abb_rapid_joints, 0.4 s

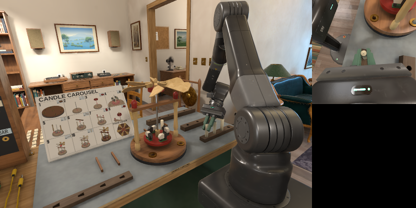R joints 32 49 89 28 77 -153, 388 -157 939, -18 65 -74, 96 27 0, 15. Torso joints 531. Base. Camera -129 443 1319, 82 -49 -31, -53 -85 -4
MoveAbsJ [32.3,49.4,89.5,27.6,76.5,-153.0], vmax, fine, tool0;
g_MoveTo 14.5;
Set_torso [531.5];
Set_base [0.0,0.0,0.0];

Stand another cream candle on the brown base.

MoveAbsJ [32.2,45.0,90.0,27.9,79.6,-150.4], vmax, fine, tool0;
g_MoveTo 0.0;
Set_base [0.1,0.0,0.0];
